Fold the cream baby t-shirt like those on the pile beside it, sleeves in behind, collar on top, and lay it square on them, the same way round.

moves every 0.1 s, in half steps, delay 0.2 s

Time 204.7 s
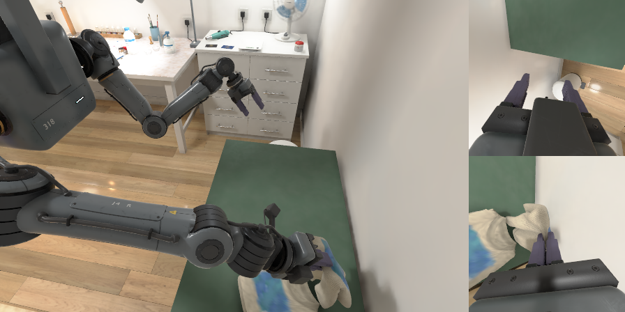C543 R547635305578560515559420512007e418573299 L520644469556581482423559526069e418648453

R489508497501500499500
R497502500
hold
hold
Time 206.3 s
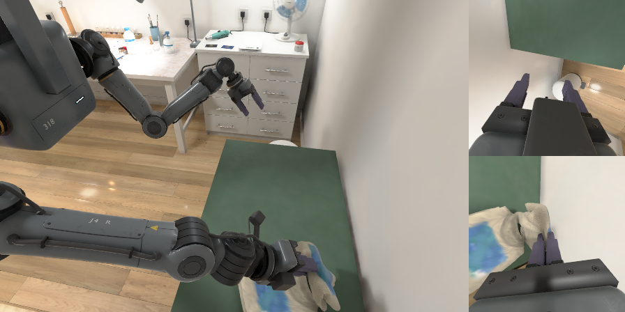C543 R540639304580558515557419511007e413573292 L520644469556581482423559526069e418648453

R480510495501500496500
R482512496
R480512498
R479514496501498496500
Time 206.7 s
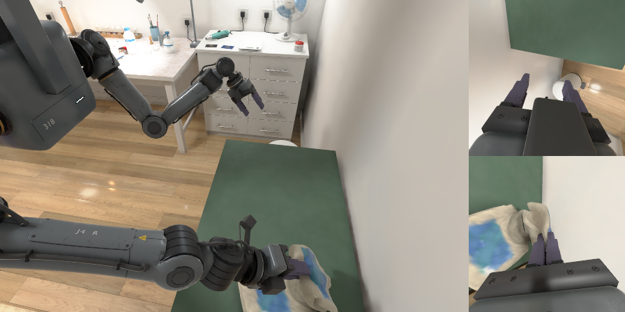C543 R536641303581556516555417511007e409573288 L520644469556581482423559526069e418648453

R480514495
R480518495501500496500
R482516496501500496500
R480518495501500496500
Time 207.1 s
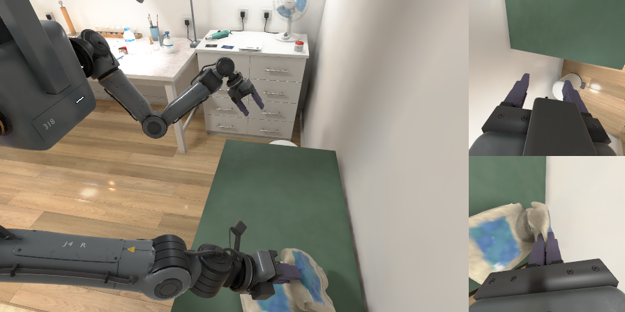C543 R531644302583554516553416511007e405575284 L520644469556581482423559526069e418648453

R482516496500500494500
R482520496501500496500
R482518496501500496500
R482518496500500494500
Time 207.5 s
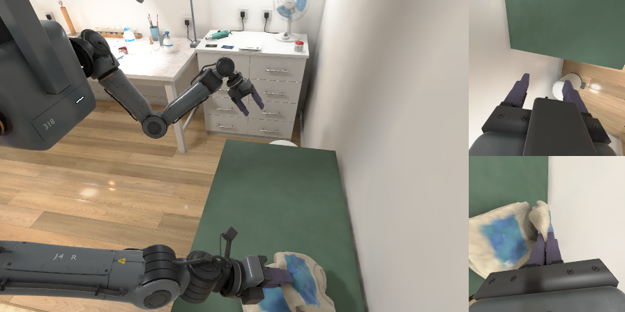C543 R527648301584551517550414510007e402577281 L520644469556581482423559526069e418648453

R482518496501500493500
R483520495503500494500
R484520496501500496500
R484518496501500496500
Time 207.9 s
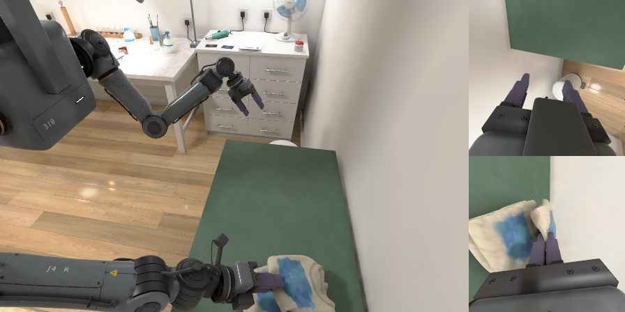C543 R523653300586548517547412509007e399580279 L520644469556581482423559526069e418648453

R482518496501500496500
R482516496500500494500
R484514496500500494500
R484514496501500496500
